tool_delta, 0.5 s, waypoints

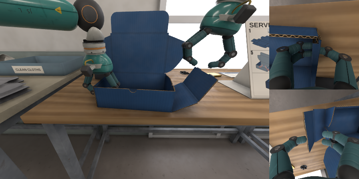R 199 71 307, -16 99 2, -98 -16 12, 37, tips 0 -27 129, 12 27 131, -12 27 131. L -112 181 323, 1 100 5, -99 0 12, 5, tips 0 12 128, 12 -10 128, -12 -10 128. Base. Head -1 26. Camera 199, 0 44 90, 100 0 0

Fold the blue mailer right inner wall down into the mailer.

R523442490466501500509t500495500i500504500m500505500 L501499508500501500496t500487493i500509496m500509496 B500500500
